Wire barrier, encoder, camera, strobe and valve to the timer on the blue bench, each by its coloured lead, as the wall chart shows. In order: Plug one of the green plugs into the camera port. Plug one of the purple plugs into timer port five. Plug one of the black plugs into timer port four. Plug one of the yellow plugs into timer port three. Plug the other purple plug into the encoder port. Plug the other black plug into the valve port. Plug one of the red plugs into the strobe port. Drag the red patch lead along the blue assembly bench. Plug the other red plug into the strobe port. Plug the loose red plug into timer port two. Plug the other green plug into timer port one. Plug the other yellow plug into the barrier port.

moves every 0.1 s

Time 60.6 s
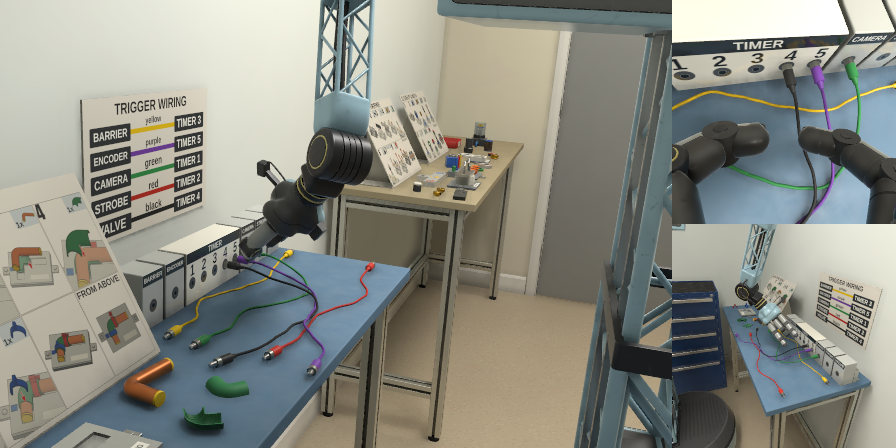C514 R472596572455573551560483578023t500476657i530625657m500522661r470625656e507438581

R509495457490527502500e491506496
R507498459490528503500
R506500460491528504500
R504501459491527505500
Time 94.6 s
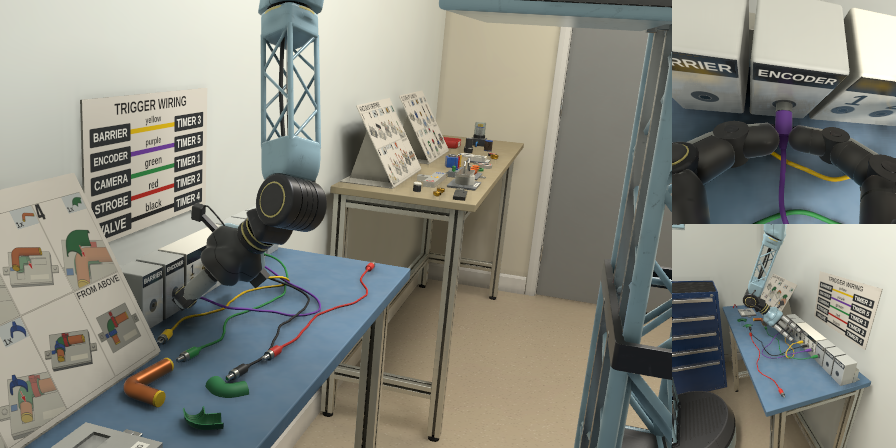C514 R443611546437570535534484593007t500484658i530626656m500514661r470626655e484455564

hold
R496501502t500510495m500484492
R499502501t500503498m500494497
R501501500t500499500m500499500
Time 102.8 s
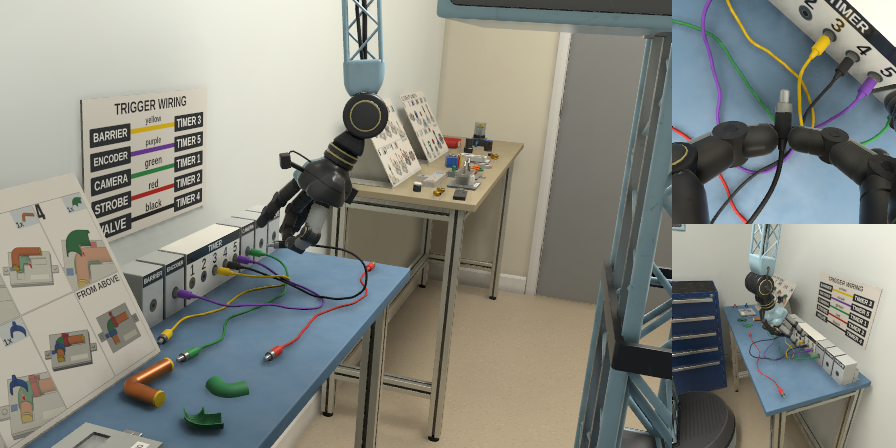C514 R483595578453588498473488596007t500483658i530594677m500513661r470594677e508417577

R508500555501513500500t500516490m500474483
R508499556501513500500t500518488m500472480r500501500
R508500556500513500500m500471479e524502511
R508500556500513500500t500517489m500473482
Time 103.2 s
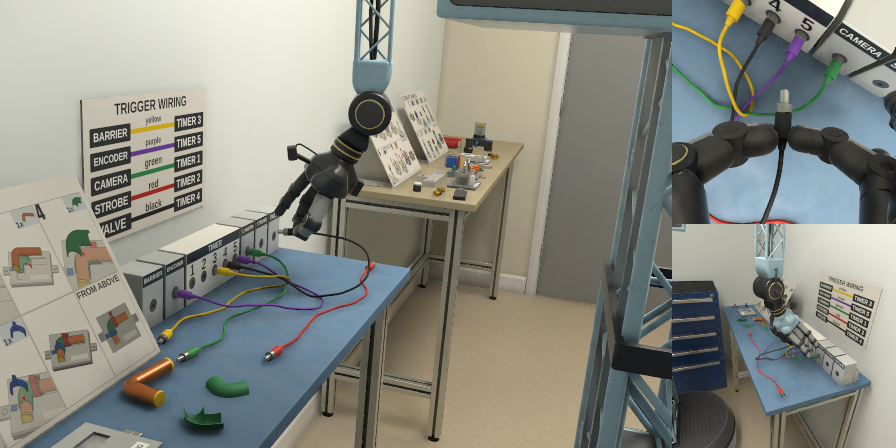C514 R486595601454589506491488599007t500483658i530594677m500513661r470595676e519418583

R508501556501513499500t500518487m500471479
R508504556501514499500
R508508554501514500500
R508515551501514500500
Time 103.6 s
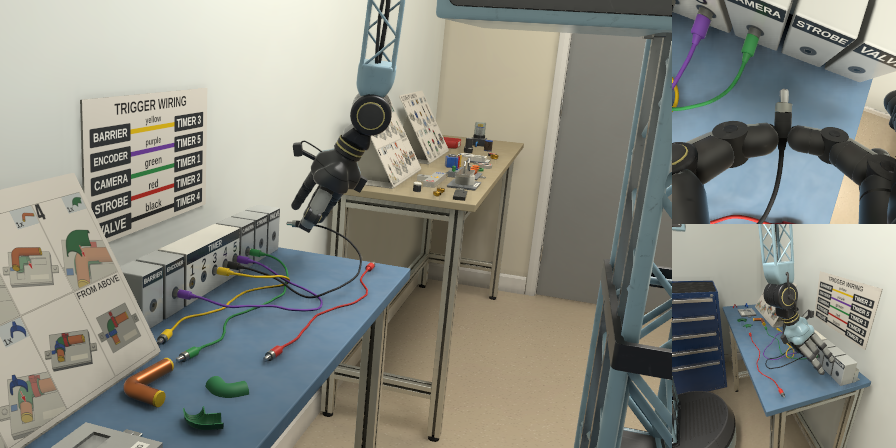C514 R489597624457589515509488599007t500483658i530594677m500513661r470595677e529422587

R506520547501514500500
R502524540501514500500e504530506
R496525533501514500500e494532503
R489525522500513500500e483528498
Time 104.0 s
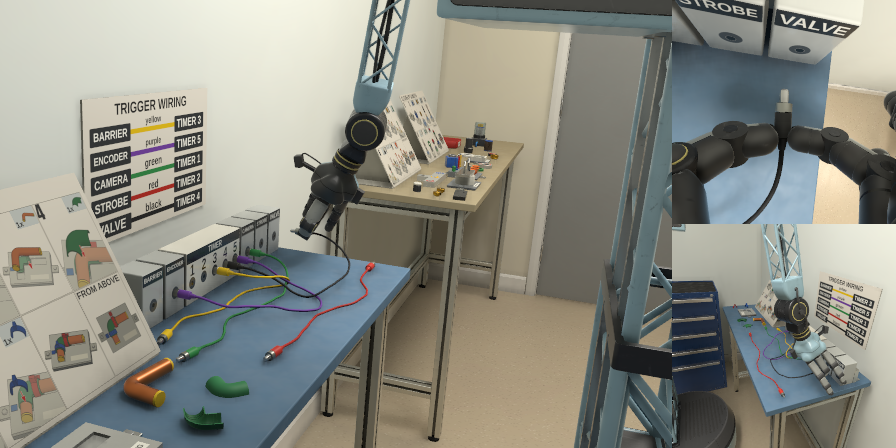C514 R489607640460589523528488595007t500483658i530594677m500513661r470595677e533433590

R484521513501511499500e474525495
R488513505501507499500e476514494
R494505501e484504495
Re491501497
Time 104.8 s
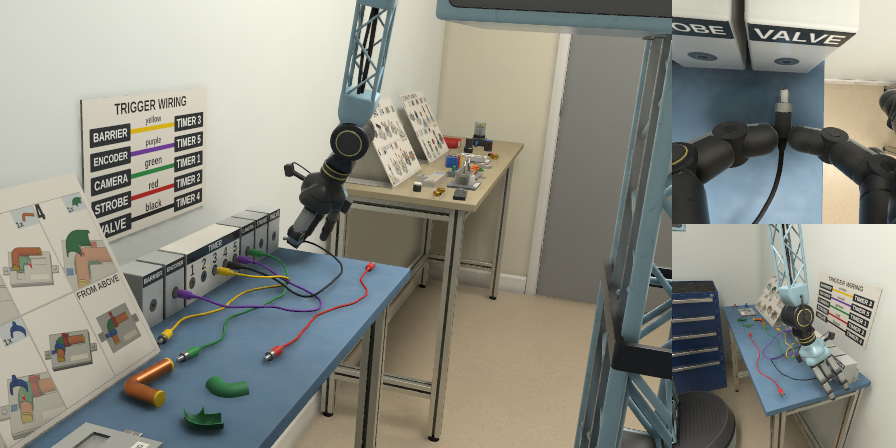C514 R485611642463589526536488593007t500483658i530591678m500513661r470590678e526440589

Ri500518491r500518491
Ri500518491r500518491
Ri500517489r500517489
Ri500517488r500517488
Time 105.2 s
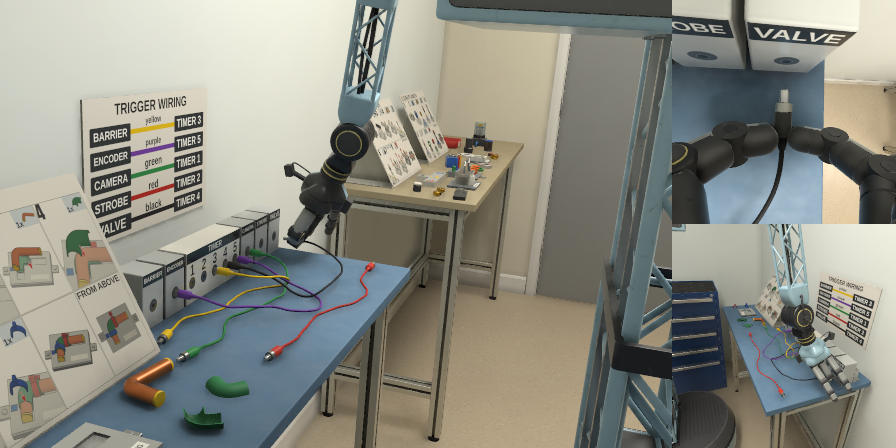C514 R485611642463589526536488593007t500483658i530612666m500513661r470612667e526440589

Ri500516488r500515488
Ri500511491r500511491
hold
hold
hold
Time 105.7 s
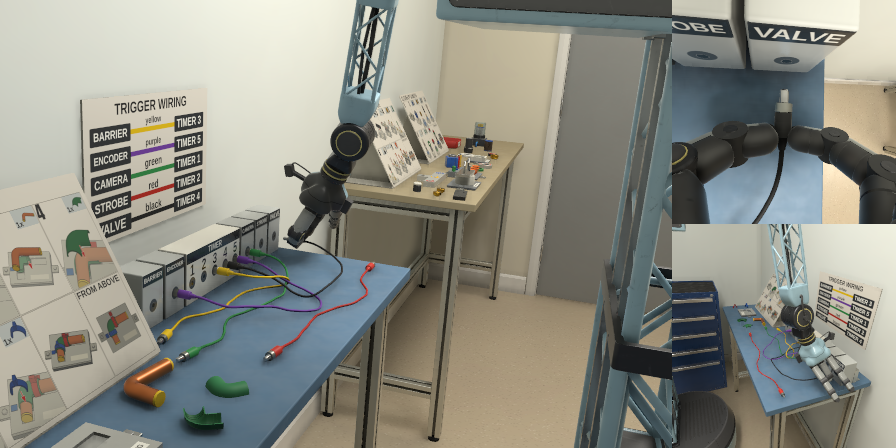C514 R485611642463589526536488593007t500483658i530625657m500513661r470626656e526440589

R494499503500500501500
R488499506500499501500
R487500506500499501500
R489500504
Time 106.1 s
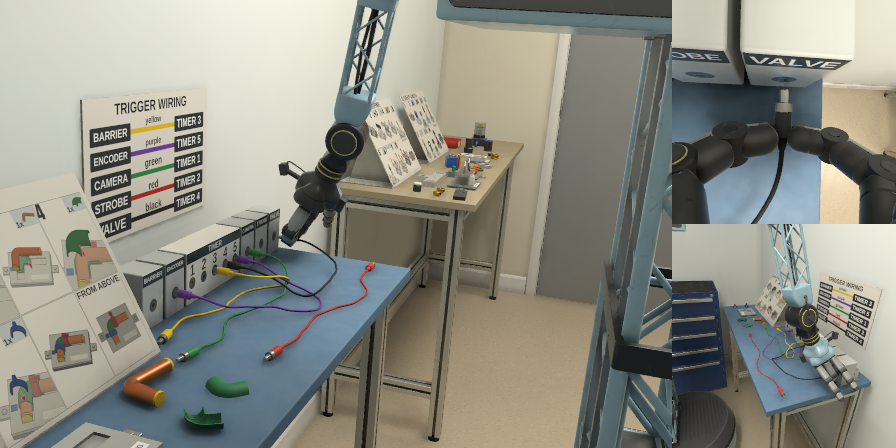C514 R482612644462589526535488593007t500483658i530625657m500513661r470626656e528441589

R492500502
R493499502
R494499502
R495499502
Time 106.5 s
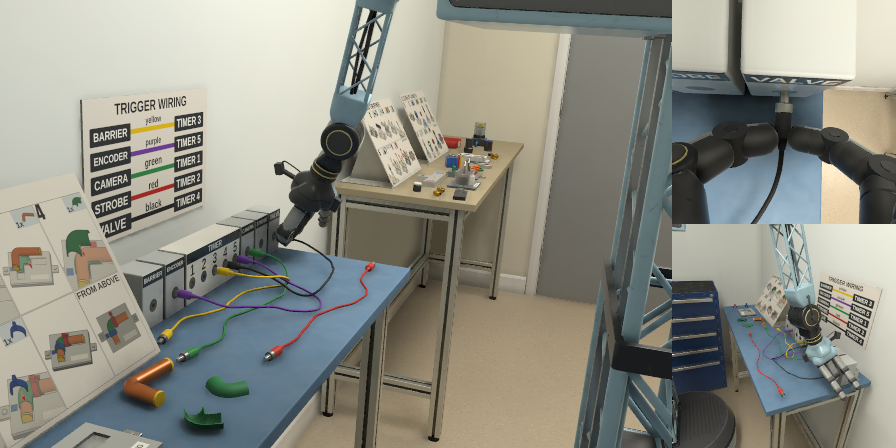C514 R479611644462589526535488593007t500483658i530625657m500513661r470626656e528442589

R495499502
R495500502
hold
hold
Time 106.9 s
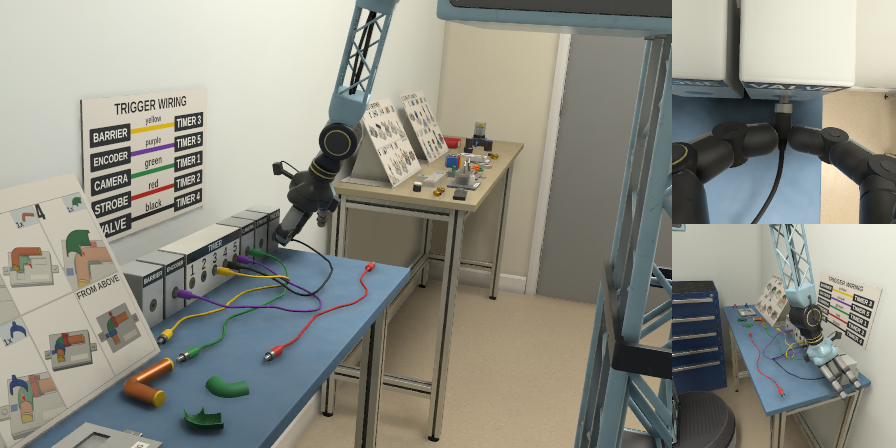C514 R478612645462589526535488593007t500483658i530625657m500513661r470626656e528443590

hold
R498499500t500506496m500490495
R499499500t500502499i500501500m500497499
R500499500t500499500m500501500
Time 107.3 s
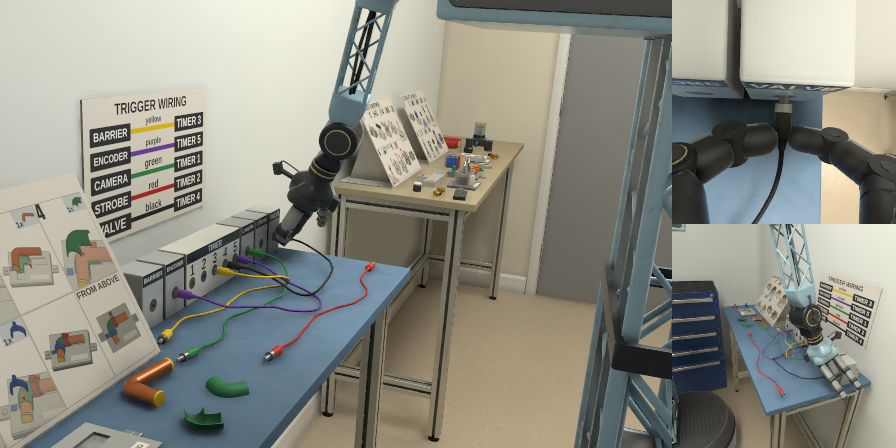C514 R478611645462589526535488593007t500483658i530624657m500513661r470626656e528442590

R502499499
R505498498501503502500t500499500i500499501m500501500
R509498497501505503500t500498500i500501500m500501500
R508500498502506503500t500496500m500504500
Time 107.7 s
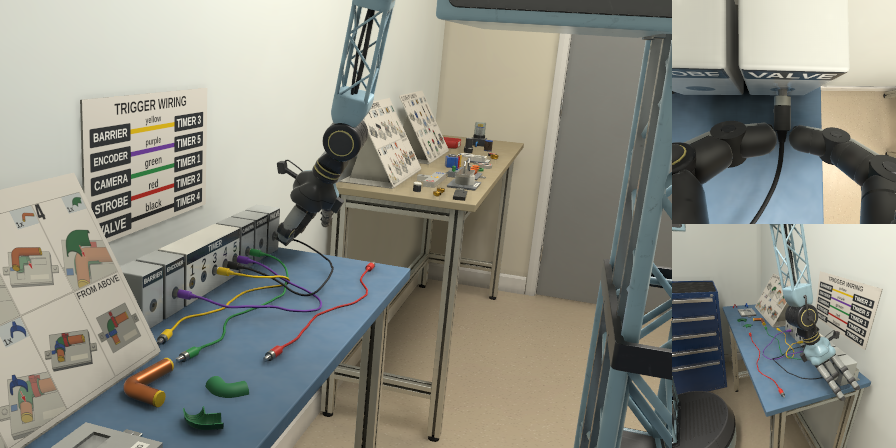C514 R481611644460587528540488591010t500481658i530625656m500515661r470626656e525441589

R506503499502506503500t500495500m500506499r500499501
R502504499t500497500
R501502500501502501500t500499500
Rm500501500
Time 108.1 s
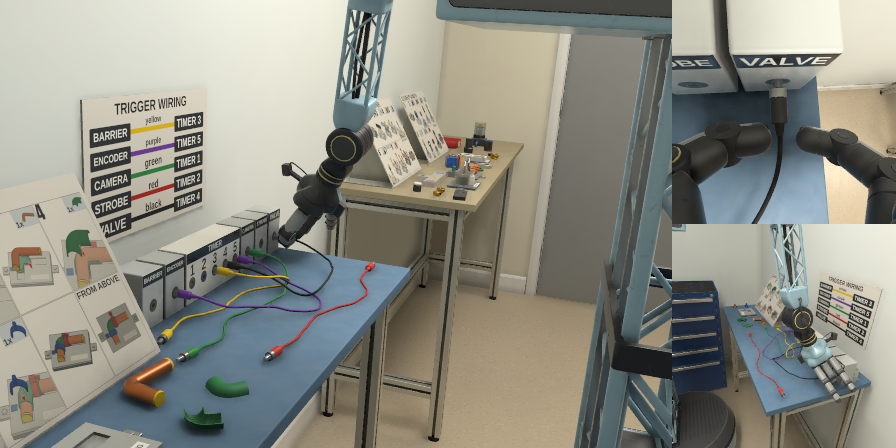C514 R482612644460586532544488589019t500478658i530623658m500520660r470625657e522442587

hold
hold
Rt500504500m500496500
Rt500505500m500495500
R500499499t500505500m500495500
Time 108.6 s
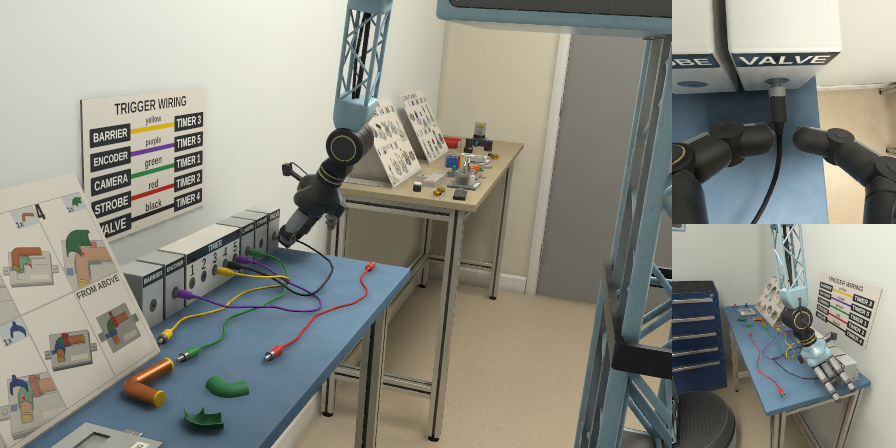C514 R482612644460586532544488589012t500481658i530623658m500517660r470625657e521442587

Rt500504500m500495500
Rt500503500m500495500
Rt500503500m500495500
Rt500504500m500495500
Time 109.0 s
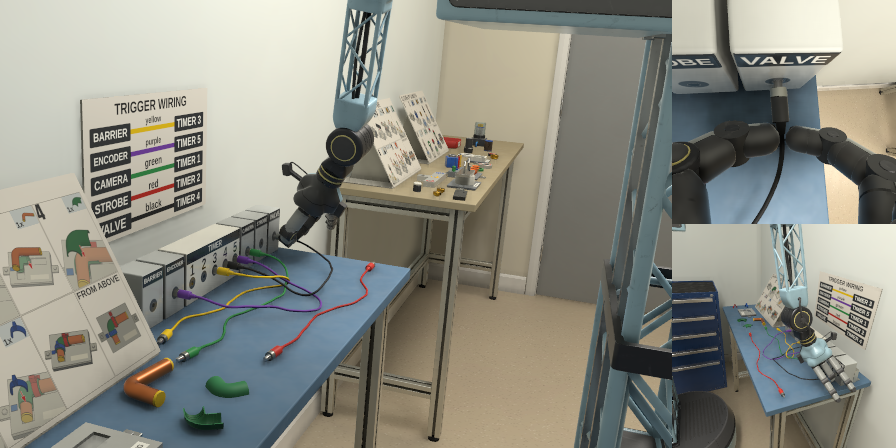C514 R482612644460586532544488589003t500484658i530623658m500511660r470625657e521442587

Rt500504500m500495500
Rt500504500
Rt500502498i500501499m500494496r500499501
Ri500499501r500496504
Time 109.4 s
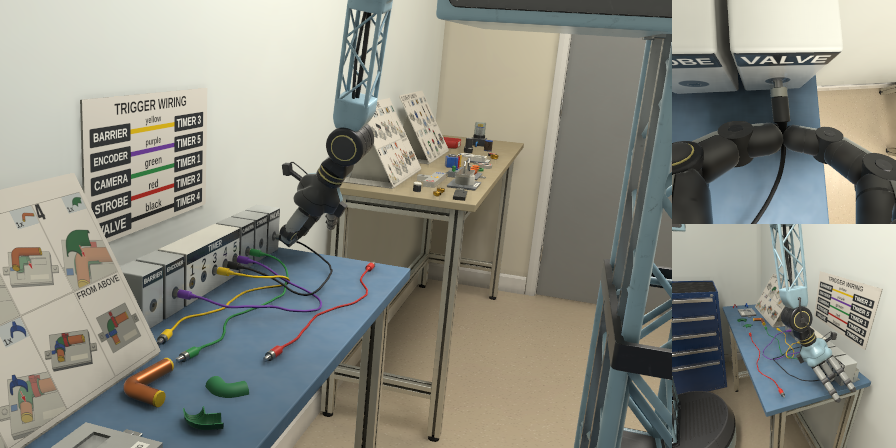C514 R482611644460586532544488589000t500487658i530623659m500509661r470625657e521442587

Rt500503498i500498501m500493496r500494505
Ri500498501r500496504
Ri500499501
Rt500503499i500497503r500498502
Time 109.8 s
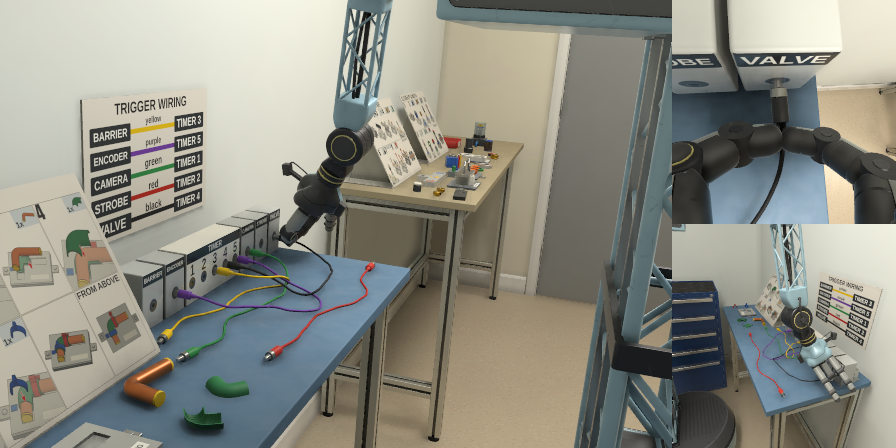C514 R482611644460586532544488589000t500487657i530621660m500507659r470620661e521442587

R499500500i500495504m500495497r500499501
R497500501t500504498i500498501m500494497
R494500503t500502499m500496498
R492501503i500499500m500495498
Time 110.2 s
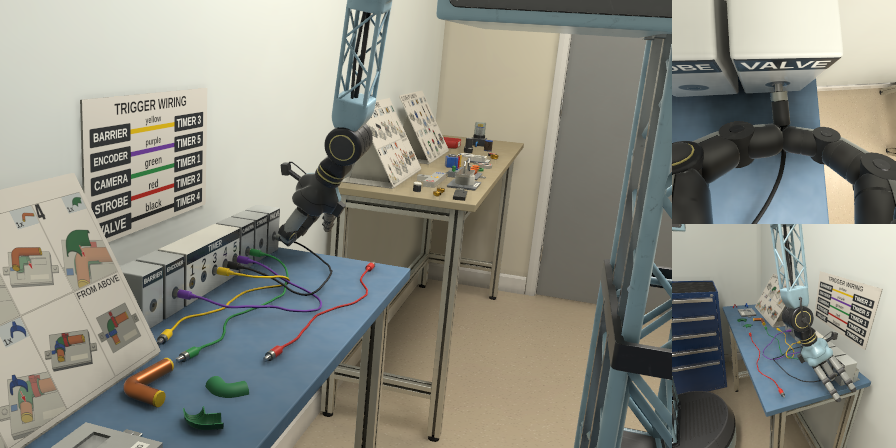C514 R481611644460586532544488589000t500488657i530618662m500507659r470619662e521442587

R491500504t500503499i500498502
R492500504i500497502m500494497
R492500504i500498502m500493497e497502499
R494500503t500504498i500498502m500493496r500499500e496503499
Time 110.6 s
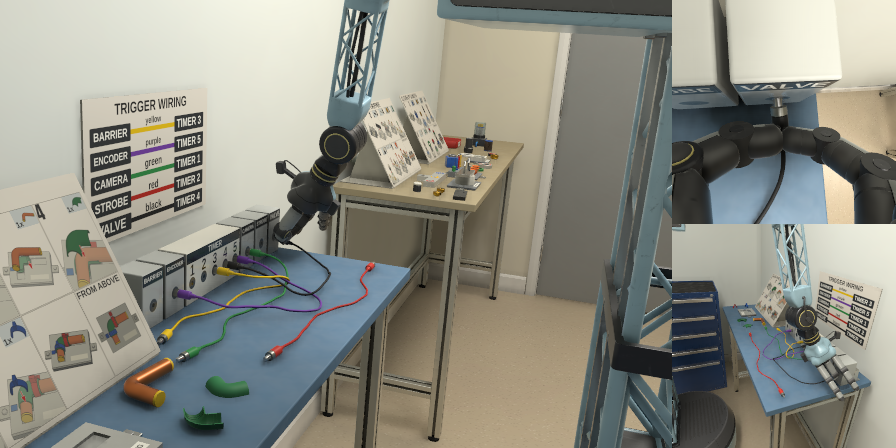C514 R478611645460586532544488589000t500488656i530615665m500506659r470619662e521442587

R495501502i500498501m500492496r500499501
Rt500505498m500491495
Ri500499501r500496503
Rt500506498i500499501m500490495r500498501
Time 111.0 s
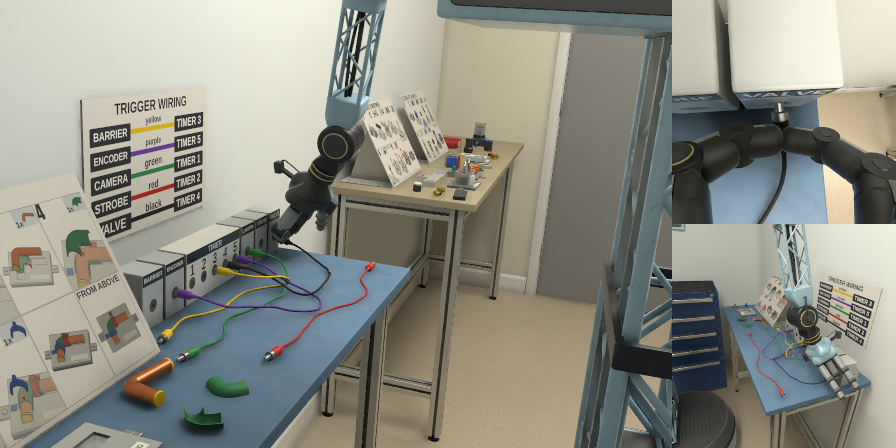C514 R477611646460586532544488589000t500488656i530614666m500506658r470616664e520442587

hold
R500501501t500502499i500501499m500495497r500504497
R501501500t500495501i500508494m500506500r500507495
R502501500t500490502i500512491m500513501r500507494
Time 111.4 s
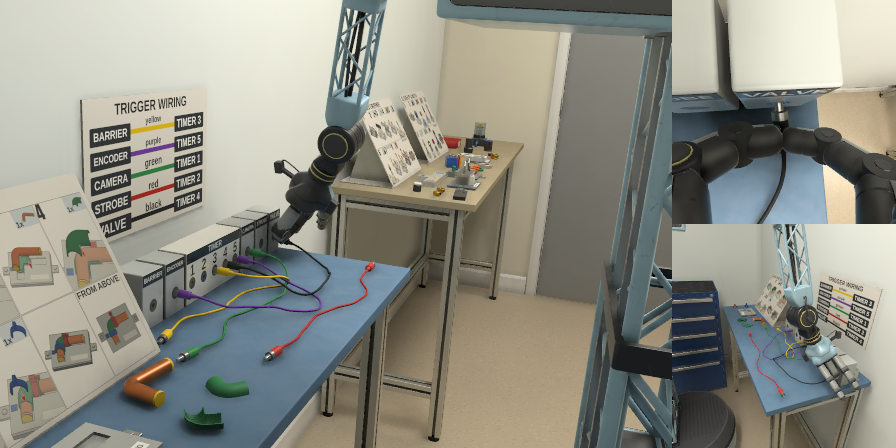C514 R477611646460586532544488589000t500487656i530617663m500509658r470621660e520442587

R504501499t500490502i500510492m500513502r500505496
R506499498t500491502r500504497
R508497496t500496501
R507500496t500499500m500501500r500501499
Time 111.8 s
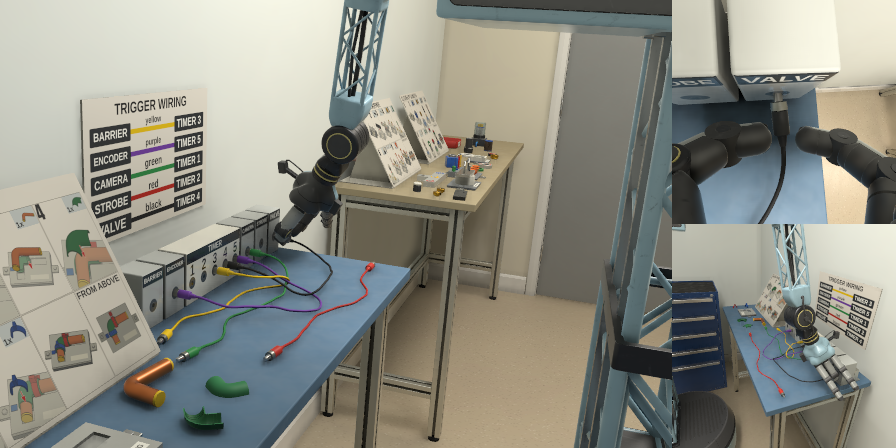C514 R480611645460586532544488589019t500477658i530625657m500520660r470624657e520442587

R505503498
R502504499
hold
Rr500502498
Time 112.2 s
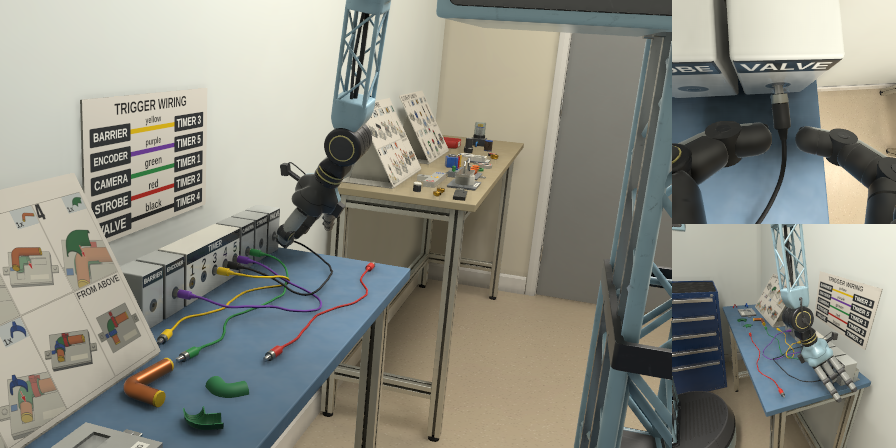C514 R481612644460586532544488589019t500478658i530625657m500520660r470623659e520442587

hold
hold
R502501500t500504500m500497500r500502498
R503503499t500505500m500495500
Rm500495500
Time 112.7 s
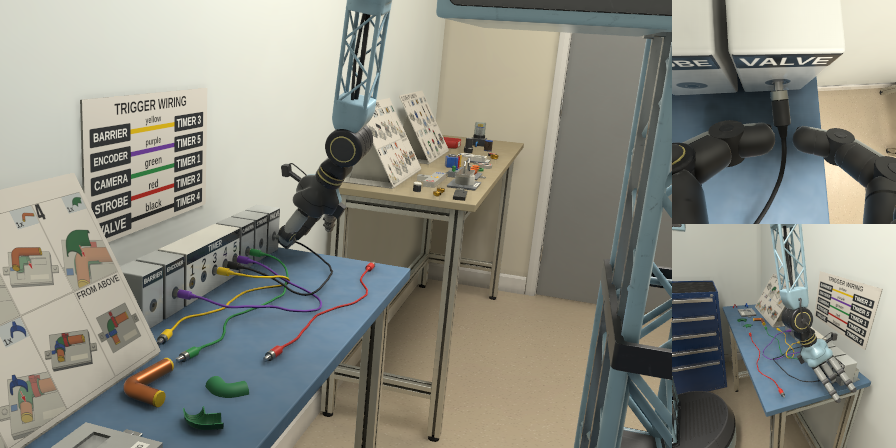C514 R482612644460586532544488589012t500481658i530625657m500516660r470622659e521443587

Rt500504500m500495500
Rt500503500m500495500
R499500500t500498500m500495500
R496499502m500495500
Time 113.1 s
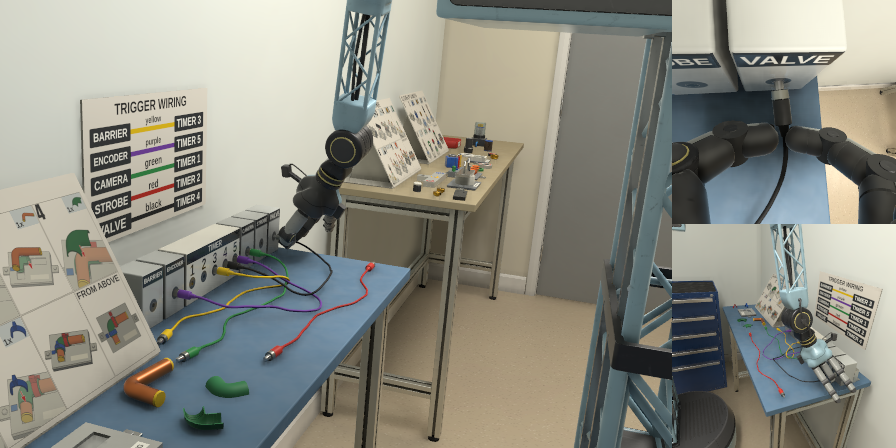C514 R481613644460586532544488589005t500482658i530625657m500511660r470622659e521443587

R493498503t500499500m500498500
R491497503t500508496i500498502m500490494r500501499
R490496503500500500500t500515492i500494505m500481487r500497502
R488497504t500521488i500491508m500473480r500494505
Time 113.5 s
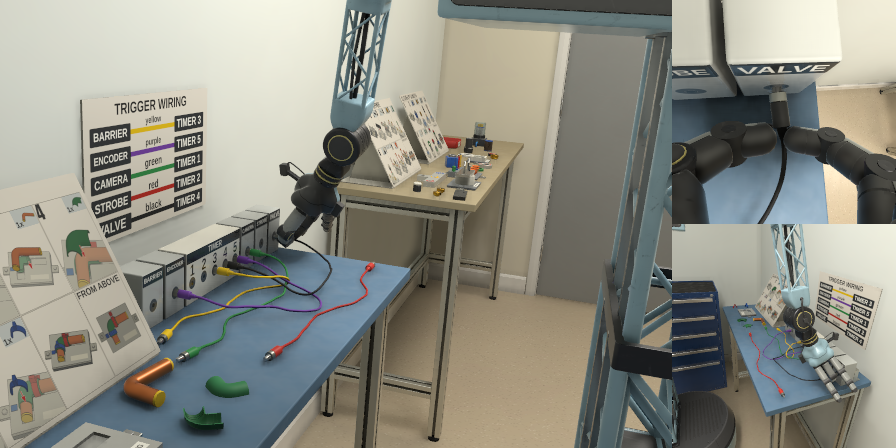C514 R480612645460586532545488589005t500482658i530621660m500510659r470618663e521443587

R488498505i500492507r500492506
R489498505t500521487i500492506m500472480r500494504
Ri500492506r500496503
Rr500499500
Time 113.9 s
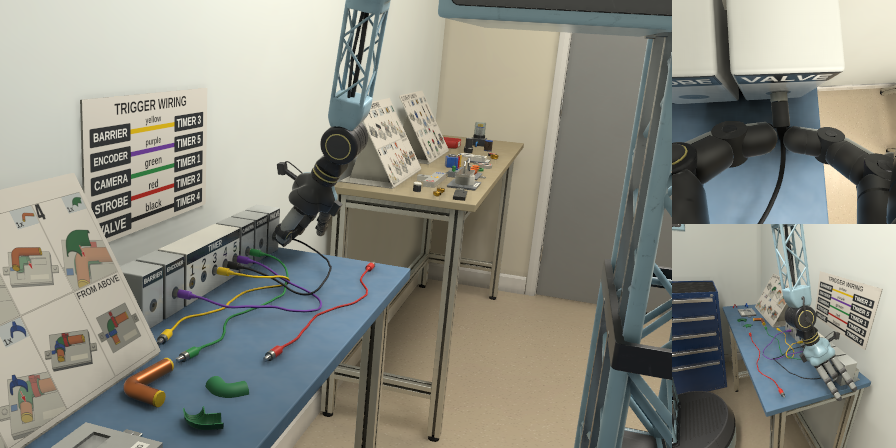C514 R479612645460586531544488589005t500482659i530609669m500510659r470607671e521442587

hold
Ri500499500r500501499
R494500503t500511494m500485491r500501500
R498501502t500500499i500501500m500499500r500499501
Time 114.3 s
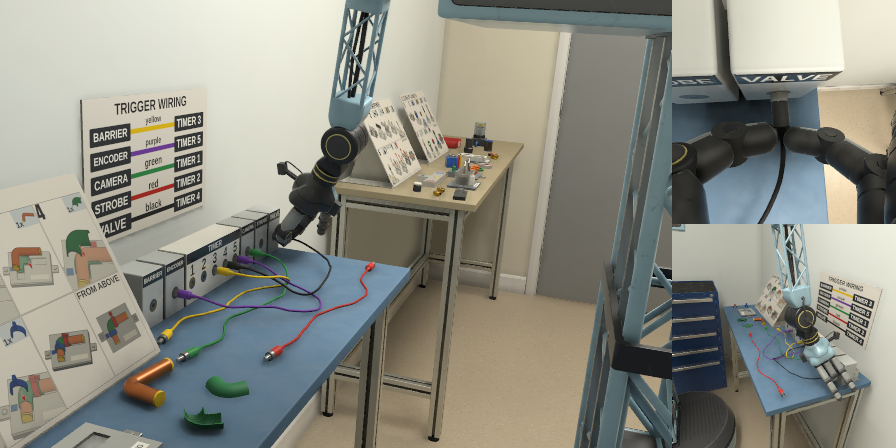C514 R479612645460586532544488589005t500482659i530604673m500510659r470609669e521442587

R501501501t500499500m500501500
R502500500t500499500r500499501
R504495498501500499500t500499500
R506487497504500498500t500498500i500500501m500502501e476485489
